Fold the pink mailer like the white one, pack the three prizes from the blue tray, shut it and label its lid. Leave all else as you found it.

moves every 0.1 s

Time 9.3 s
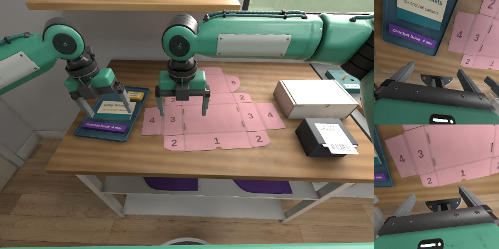C549 R497594339500600499600500502110e589538328 L443595343513599497599487504110e360564294 E499549

L505495501501499506500e506482509
L503495501501499506500e507484509
L502496501501499505500e506486508
L502496500501499504500e505488505
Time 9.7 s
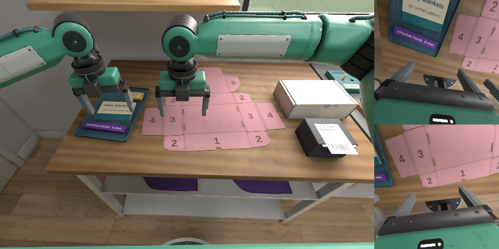C549 R497595339500600499600500502110e589538328 L444594343505600498600495506110e363558297 E499549

L501496500501499504500e505488505
L501497500501499503500e503491503
L501497500501500502500e502493502
L501498499501500502500e502495502
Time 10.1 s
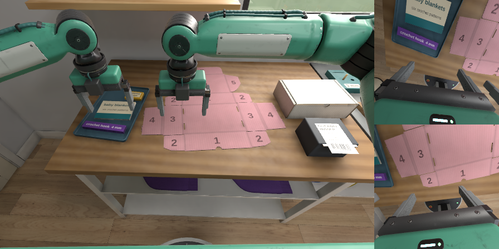C549 R497594339500600499600500502110e589538328 L444593344501600500600499507110e364553298 E499549

hold
L501499499500500501500
hold
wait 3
L501498498
